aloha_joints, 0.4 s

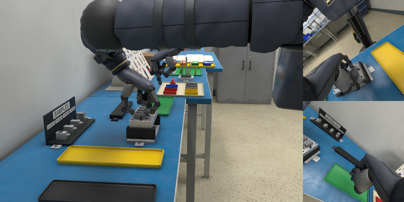R joints 68 66 -70 113 63 -59 31, 544 -259 113, 3 2 -100, 94 33 4, 0, tips 21 44 81, 17 48 124, 6 43 74, -10 41 67, -22 39 59. L joints 88 12 -100 68 126 -91 -105, 478 16 70, 0 4 -100, 94 35 1, 17, tips 17 -24 107, 18 -68 109, 7 -45 63, -10 -43 56, -22 -41 51. Torso joints 687. Base. Camera 73 739 331, 44 -86 -26, -89 -45 -1
[1.532, 0.206, -1.744, 1.192, 2.207, -1.587, -1.837, 0.18, 0.017, -0.024, 0.107, 0.018, -0.068, 0.109, 0.007, -0.045, 0.063, -0.010, -0.043, 0.056, -0.022, -0.041, 0.051, 1.192, 1.151, -1.221, 1.979, 1.104, -1.026, 0.547, 0.00, 0.021, 0.044, 0.081, 0.017, 0.048, 0.124, 0.006, 0.043, 0.074, -0.010, 0.041, 0.067, -0.022, 0.039, 0.059, 0.687, 0.000, 0.000, 0.000]

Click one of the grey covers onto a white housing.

[1.571, 0.234, -1.723, 1.230, 2.236, -1.589, -1.772, 0.27, 0.016, -0.016, 0.108, 0.016, -0.078, 0.110, 0.006, -0.044, 0.072, -0.010, -0.040, 0.062, -0.022, -0.039, 0.056, 1.189, 0.975, -1.256, 2.129, 0.848, -1.133, 0.877, 0.00, 0.021, 0.044, 0.081, 0.017, 0.048, 0.125, 0.006, 0.043, 0.074, -0.010, 0.041, 0.067, -0.022, 0.039, 0.059, 0.687, 0.000, 0.000, 0.000]
